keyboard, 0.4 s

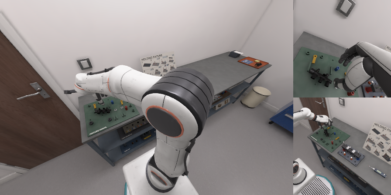R -312 503 498, -4 100 8, -15 -9 98, 58, tips 21 27 177, 34 106 178, 9 106 178, -14 57 94, -30 55 84. Base. Head -28 45. Camera 657, 0 70 71, 100 0 0

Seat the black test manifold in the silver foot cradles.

> a10 f62 s5 x1
